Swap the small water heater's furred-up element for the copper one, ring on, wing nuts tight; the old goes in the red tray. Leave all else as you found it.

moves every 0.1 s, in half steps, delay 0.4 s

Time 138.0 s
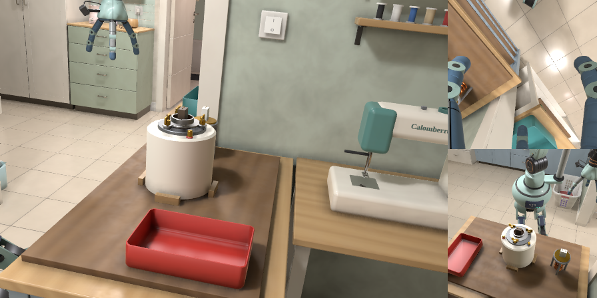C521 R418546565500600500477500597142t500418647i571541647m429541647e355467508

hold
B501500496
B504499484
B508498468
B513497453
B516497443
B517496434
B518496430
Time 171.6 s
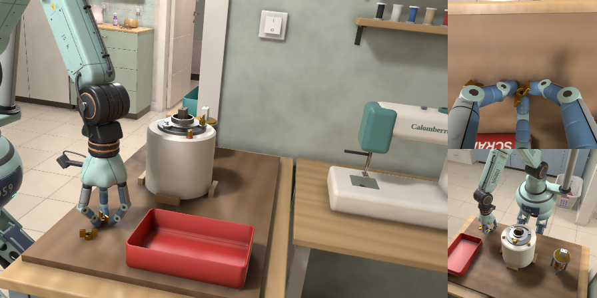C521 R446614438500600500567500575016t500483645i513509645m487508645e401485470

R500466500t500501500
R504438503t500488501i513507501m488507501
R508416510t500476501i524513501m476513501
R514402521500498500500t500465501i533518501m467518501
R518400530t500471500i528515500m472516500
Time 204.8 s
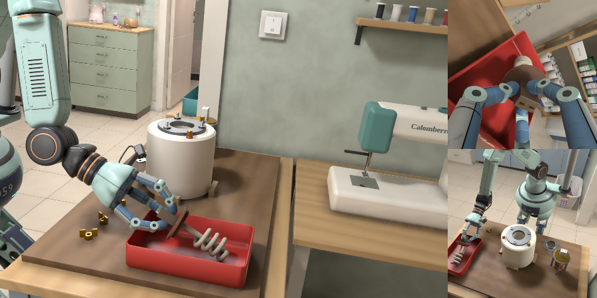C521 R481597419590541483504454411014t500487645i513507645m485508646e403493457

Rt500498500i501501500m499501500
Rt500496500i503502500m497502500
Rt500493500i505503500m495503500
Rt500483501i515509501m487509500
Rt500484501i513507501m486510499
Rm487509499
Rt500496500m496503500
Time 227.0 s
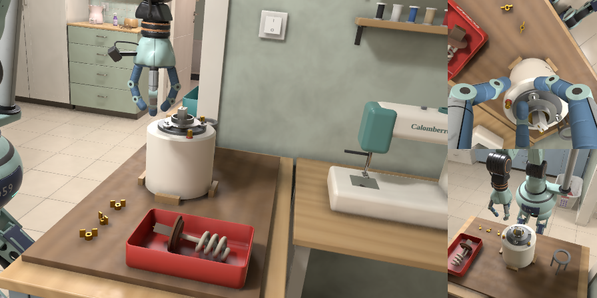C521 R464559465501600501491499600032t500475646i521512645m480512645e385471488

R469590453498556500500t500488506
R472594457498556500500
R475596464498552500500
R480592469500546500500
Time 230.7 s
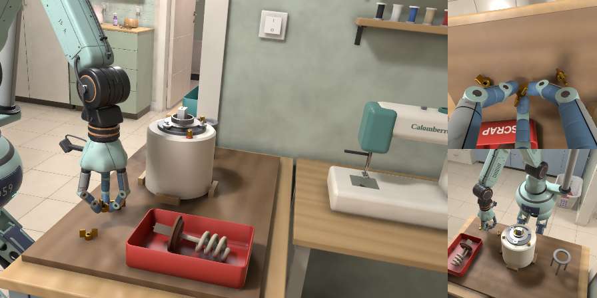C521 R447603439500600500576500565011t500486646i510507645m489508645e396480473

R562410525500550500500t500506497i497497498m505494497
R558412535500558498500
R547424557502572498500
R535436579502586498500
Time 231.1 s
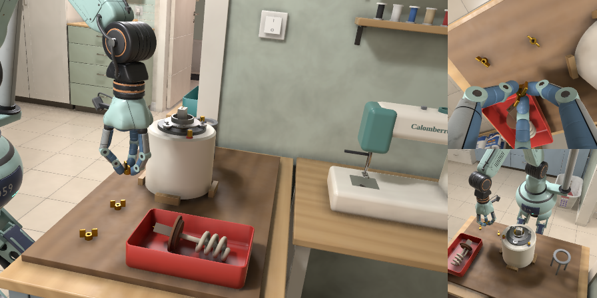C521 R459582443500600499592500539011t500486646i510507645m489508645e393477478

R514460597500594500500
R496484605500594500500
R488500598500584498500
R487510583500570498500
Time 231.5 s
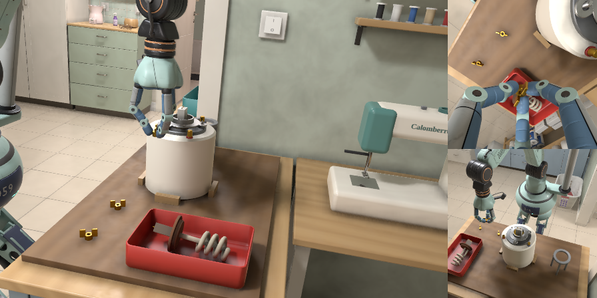C521 R471563451500600500600500495011t500486646i511507645m489507645e394477482

R491526551502546498500
R497538526502524500500t500507497i498497499m504493497
R498528508
hold
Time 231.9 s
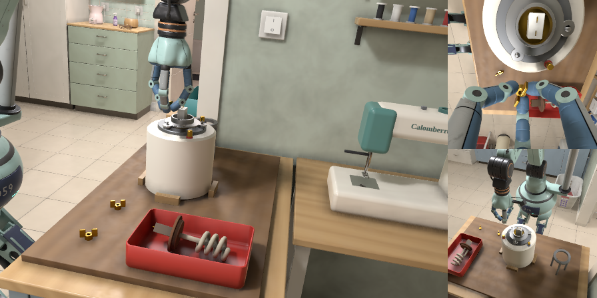C521 R472558473500600499574499433011t500486646i511507645m489507645e390473489

hold
hold
R502508500
R504516499
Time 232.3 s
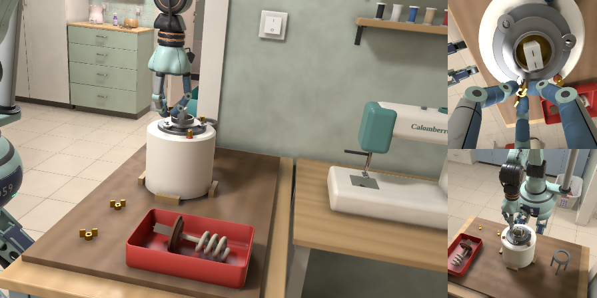C521 R471564480500600499558500418011t500486646i511507645m488507645e390473490

R504518499
R502514500500504498500
R500508500500524498500
R500502500500540500500
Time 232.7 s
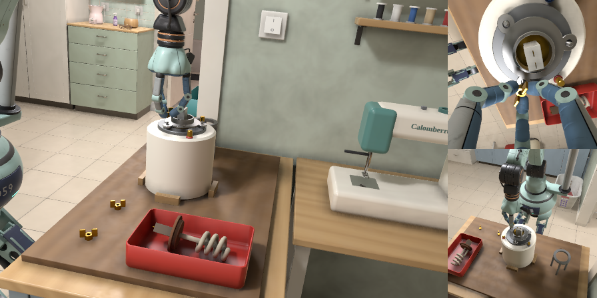C521 R471564480500600500558500418011t500485646i511507645m488507645e391473490

R500500500500530500500
R500500500500512500500t500506497i500499500m503493498
Rt500505497i501499500m502494498
hold
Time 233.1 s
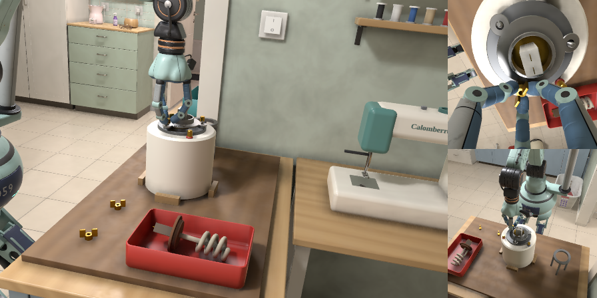C521 R472568480500600500551500414011t500486646i511507645m488508646e392474490

Rt500504498i500499500m502496498
Rt500501500m501498500
Rt500499500i501501500m499501500
Rt500497500i503502500m497501500
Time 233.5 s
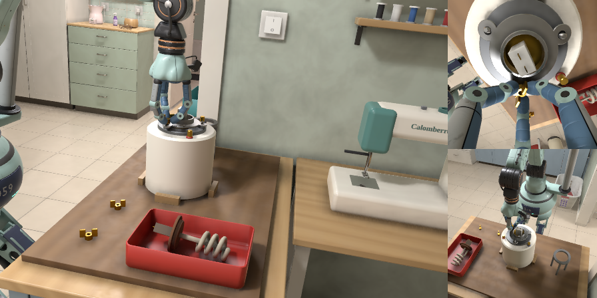C521 R472568480500600500539500408012t500485646i511507646m488508646e392474490

Rt500495500i505503500m495502500
Rt500492500i508504500m491504500
Ri507504501m490504501
Rm494502501
R500496500m498500501
R500478500
R500460500t500493500i506504500m495503500
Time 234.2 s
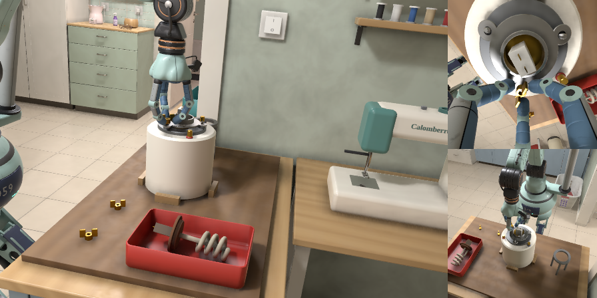C521 R472568480500600500539500408025t500479646i517510646m483511646e392474490

R503460495500502500500t500481500i516509500m485509499
R507470485t500471501i526515500m475515500
R511482478500504500500t500470500i527515500m473515500
R514492472500506500500t500480500
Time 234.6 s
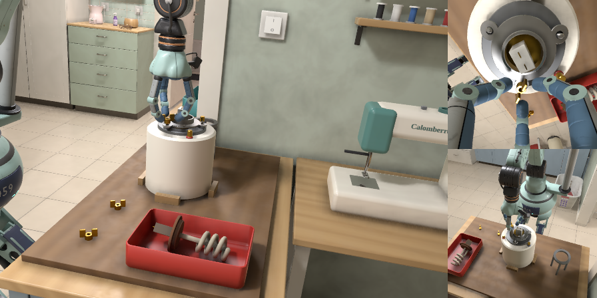C521 R472564480500600500539500408032t500476646i520512646m479512647e391474490

R514498470500506500500
R514502470500506500500
R513510476500506500500i502501500
R510522482
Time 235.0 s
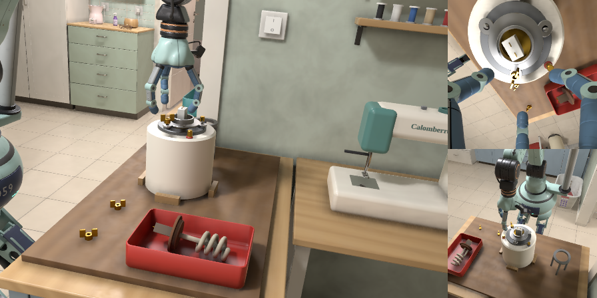C521 R474558476500600500537500407091t500445647i546526647m454527647e391474490

R504528489
R500530498
R500520502
hold
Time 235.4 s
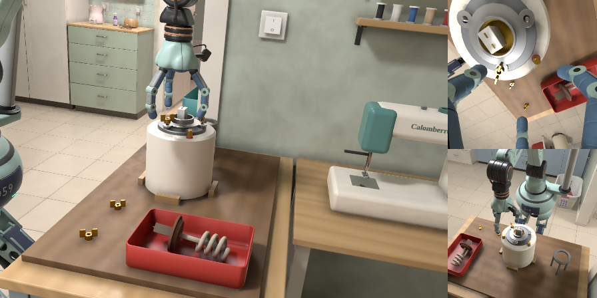C521 R476560470500600500533500406104t500440647i552530647m448530647e394476488

hold
hold
R513500495
R526500485
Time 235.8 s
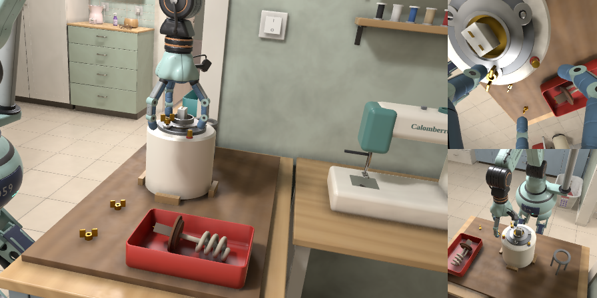C521 R477565470500600500533500406104t500440647i552530647m448530647e396477487

R525500466
R516500452
R491502455t500505500
R465500474
R452498506t500505500
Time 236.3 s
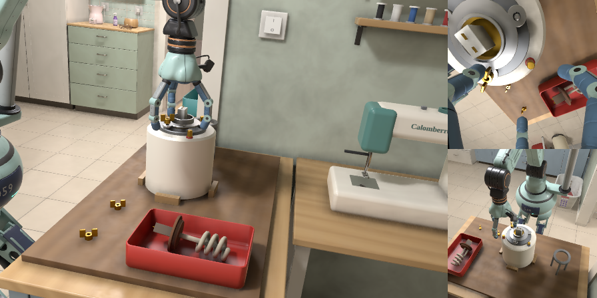C521 R479565468500600500533500406106t500437646i552530647m448530647e398478486

R454500533
R478500548
R506500548t500497501
R535500528t500494501
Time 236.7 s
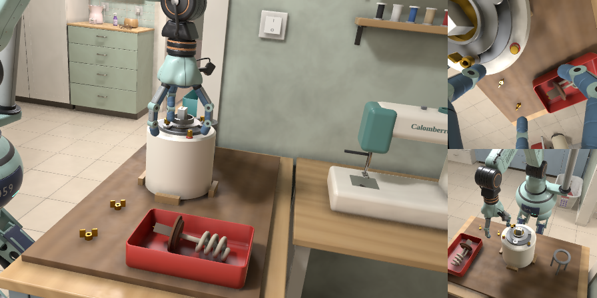C521 R478565460500600500533500405104t500440646i552530647m448530647e398479484

R551502500t500493500
R547502469
R527502448t500499500
R496500452t500503500
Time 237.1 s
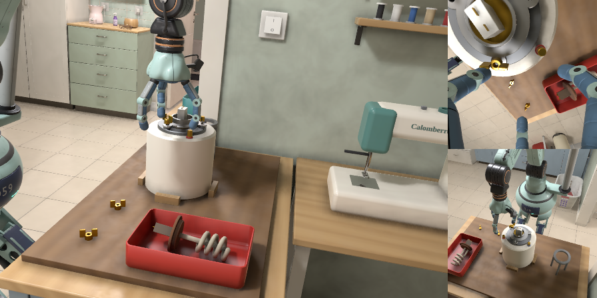C521 R473565469500600500533500406101t500445647i552530647m448530647e393475487

R468500467t500505500
R453498498t500506500
R452500527t500504500
R474500546
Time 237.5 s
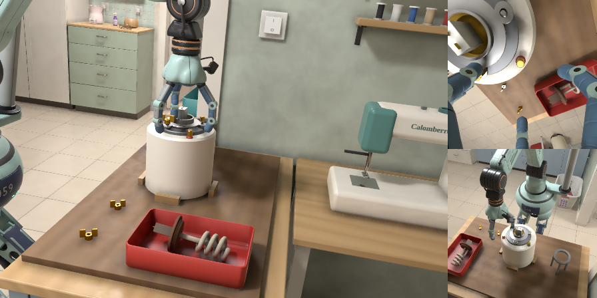C521 R481565464500600500533500406108t500434646i552530647m448530647e401480484

R502500549
R530500531t500495500
R548502504t500495500
R548502475t500495500
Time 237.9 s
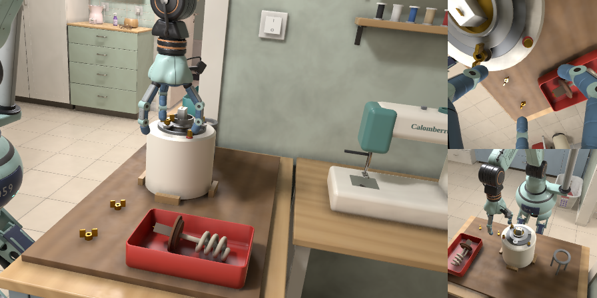C521 R473565463501600500533500405102t500443646i552530647m448530647e394476485

R535502452
R505500448
R474500460t500505501
R455498493t500506501
